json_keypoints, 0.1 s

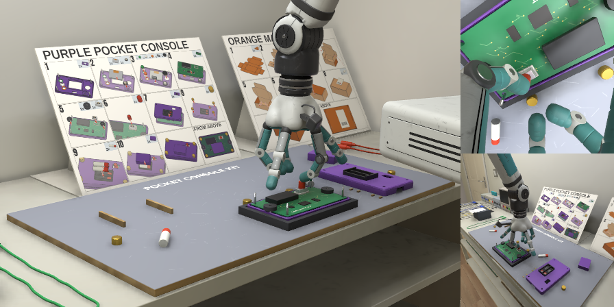R 457 166 61, 0 0 -100, 92 39 0, 24, tips 0 -26 140, 113 -37 129, 10 14 132, -10 14 132, -112 -36 129. Base. Camera -617 859 424, 86 -45 -25, -46 -89 2
{"arm": {"points": [456.7, 166.0, 180.7, 436.3, 157.2, 60.7, 477.1, 174.5, 60.7], "thumb": [0.0, -26.1, 139.9], "index": [113.1, -36.7, 128.9], "middle": [10.0, 13.7, 132.2], "ring": [-10.4, 13.9, 132.4], "little": [-112.4, -36.4, 129.1]}, "base": [0.0, 0.0, 0.000]}

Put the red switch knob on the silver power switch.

{"arm": {"points": [455.6, 165.1, 179.3, 435.4, 156.4, 59.3, 476.0, 173.5, 59.3], "thumb": [0.0, -24.6, 137.4], "index": [113.3, -36.9, 128.7], "middle": [10.4, 14.1, 132.2], "ring": [-10.5, 14.5, 132.4], "little": [-112.5, -36.3, 129.0]}, "base": [-0.2, 0.1, 0.000]}
